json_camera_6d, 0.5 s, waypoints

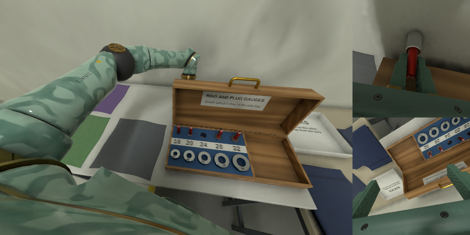R 268 -50 17, 4 52 85, -92 -31 24, 110. L 45 -52 583, -6 90 44, 99 11 -8, 14. Base. Head 23 52. Camera 482, 0 -62 -78
{"right": {"position": [0.268, -0.050, 0.017], "rotation": [-0.385, 0.794, -0.471, -0.922, -0.307, 0.235], "gripper": 0.110}, "left": {"position": [0.045, -0.052, 0.583], "rotation": [0.119, -0.429, 0.896, 0.991, 0.110, -0.079], "gripper": 0.014}, "base": [0.000, 0.000, 0.000], "head": [0.398, 0.901]}

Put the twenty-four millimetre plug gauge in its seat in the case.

{"right": {"position": [0.269, -0.050, 0.017], "rotation": [-0.385, 0.792, -0.475, -0.922, -0.307, 0.236], "gripper": 0.110}, "left": {"position": [0.037, -0.076, 0.572], "rotation": [0.111, -0.433, 0.894, 0.991, 0.110, -0.070], "gripper": 0.000}, "base": [0.000, 0.000, 0.000], "head": [0.397, 0.903]}
